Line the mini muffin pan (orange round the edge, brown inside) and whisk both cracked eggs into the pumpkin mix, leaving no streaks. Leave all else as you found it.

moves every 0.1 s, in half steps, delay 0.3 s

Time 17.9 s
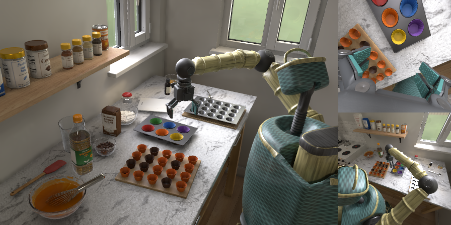C529 R528684570500600500595500533112e632635629

hold
B498500504
B494500513
B488500527
R498500494 B481499540
B476499552
B472498560
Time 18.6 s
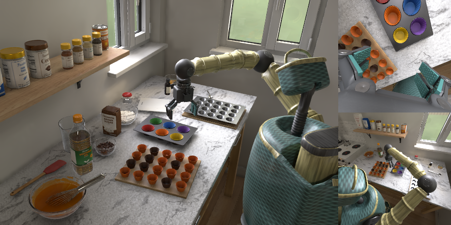C529 R527684565500600500594500535112e630635628

B469498567
B466498571
R501498497 B464498574
B465498574
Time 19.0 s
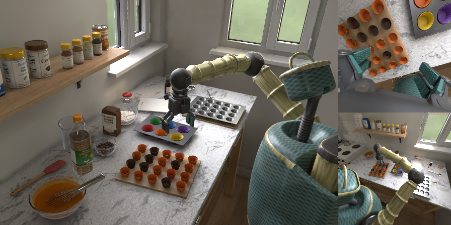C529 R521684535500600500586500550112e615635616

B467498572
B469498566
B472498558
B476499548
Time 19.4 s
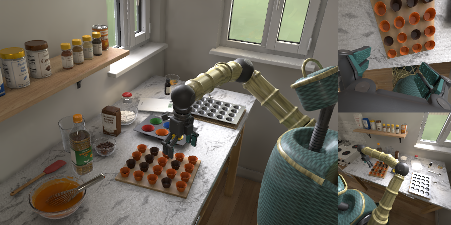C529 R523684493500600500573499568112e596635593

B482499537
R500500504 B488499525
B495500512
R500500504
